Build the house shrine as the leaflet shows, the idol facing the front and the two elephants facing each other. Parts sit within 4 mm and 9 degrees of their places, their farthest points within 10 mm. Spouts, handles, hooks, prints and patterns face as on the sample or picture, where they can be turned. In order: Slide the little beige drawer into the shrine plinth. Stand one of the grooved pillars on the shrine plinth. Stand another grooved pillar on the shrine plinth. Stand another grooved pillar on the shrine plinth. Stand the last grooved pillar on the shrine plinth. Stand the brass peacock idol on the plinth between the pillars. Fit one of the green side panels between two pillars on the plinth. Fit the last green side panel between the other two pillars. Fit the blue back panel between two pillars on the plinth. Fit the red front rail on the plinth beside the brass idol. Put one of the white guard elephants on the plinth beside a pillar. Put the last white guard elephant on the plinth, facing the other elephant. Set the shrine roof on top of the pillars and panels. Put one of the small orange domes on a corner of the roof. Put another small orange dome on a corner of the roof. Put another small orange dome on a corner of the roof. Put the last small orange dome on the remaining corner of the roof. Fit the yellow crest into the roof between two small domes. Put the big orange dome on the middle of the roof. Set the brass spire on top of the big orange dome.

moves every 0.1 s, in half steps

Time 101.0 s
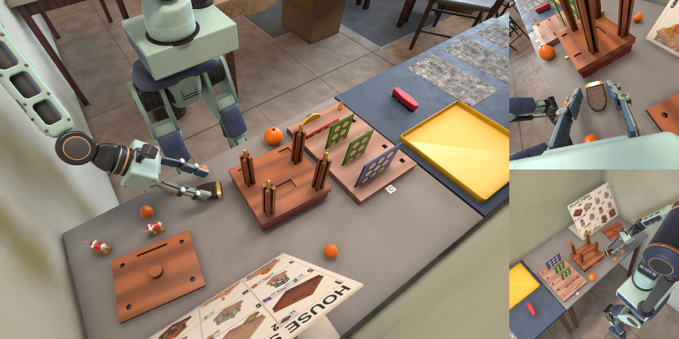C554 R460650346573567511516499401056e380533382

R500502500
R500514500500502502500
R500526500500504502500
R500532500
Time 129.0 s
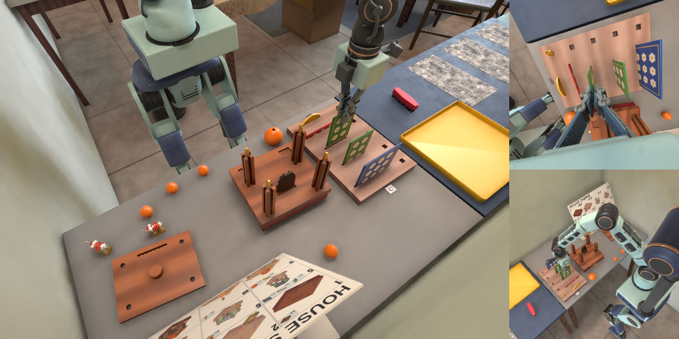C554 R555630384501600500553499415003e493501404

R492448491500512500500
R483434479500532500500
R473426467500550502500
R464428456500564502500
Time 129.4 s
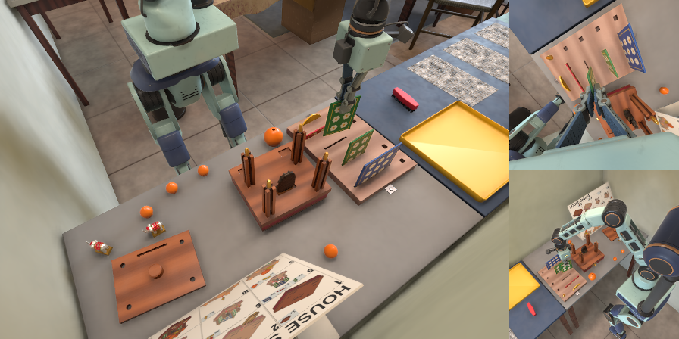C554 R550615379501600499527499404003e486495407

R461434451500572500500
R461438451500572500500
R461438451500572500500
R461438451500574502500
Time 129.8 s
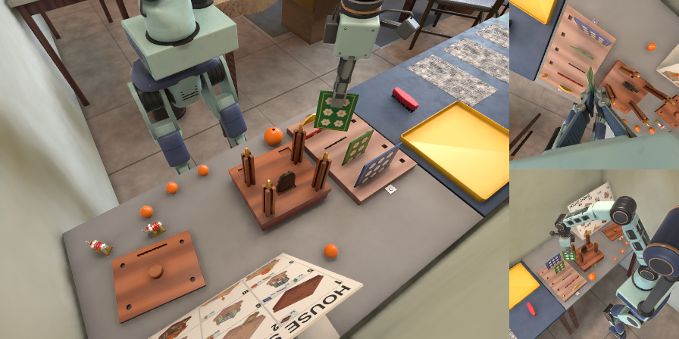C554 R541602368501600499473499404003e478489411

R461438449500574502500
R461438451500574500500
R461440451500572500500
R464454456500564500500
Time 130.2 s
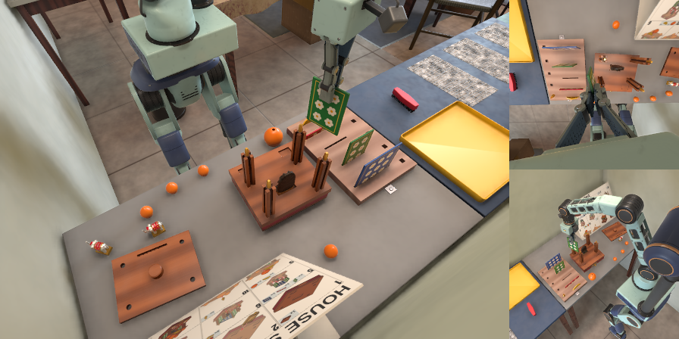C554 R533588357501600499427500432003e473485413

R470472463500554500500
R481500475500538502500
R489524484500522502500
R496540493500508500500
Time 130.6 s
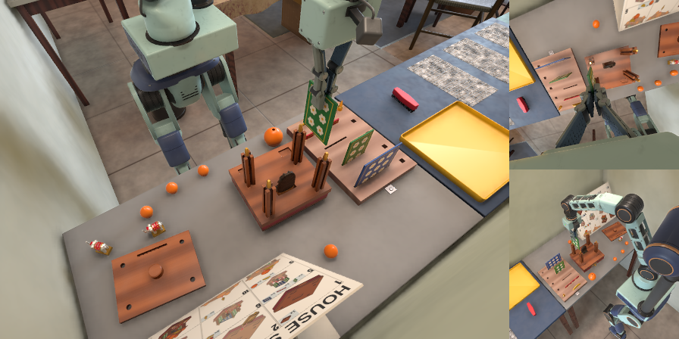C554 R529590352500600500412500452003e473486412

R498542498
R500532500
R500522502
R500510500
